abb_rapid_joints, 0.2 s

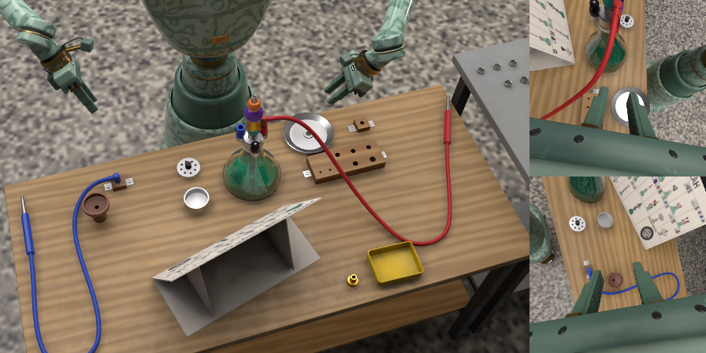R joints 72 100 -62 121 128 -71 -54, 396 -392 386, 40 38 -84, 91 -4 42, 43. L joints 73 57 -72 95 139 -88 138, 468 217 293, -10 -60 -79, -99 16 0, 27. Torso joints 368. Base. Camera 1537 -361 1719, -51 19 -84, 31 95 3
T_ROB_R: MoveAbsJ [71.5,99.8,-62.4,121.2,128.0,-70.8,-54.2], vmax, fine, tool0;
T_ROB_R: g_MoveTo 42.6;
T_ROB_L: MoveAbsJ [73.3,56.8,-71.9,94.5,138.5,-88.5,137.5], vmax, fine, tool0;
T_ROB_L: g_MoveTo 27.4;
Set_torso [368.2];
Set_base [0.0,0.0,0.0];

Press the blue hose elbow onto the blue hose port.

T_ROB_R: MoveAbsJ [66.5,98.4,-64.6,118.9,127.8,-66.8,-36.6], vmax, fine, tool0;
T_ROB_L: MoveAbsJ [73.3,56.8,-71.9,94.5,138.5,-88.5,137.7], vmax, fine, tool0;
Set_base [-0.2,0.2,0.0];
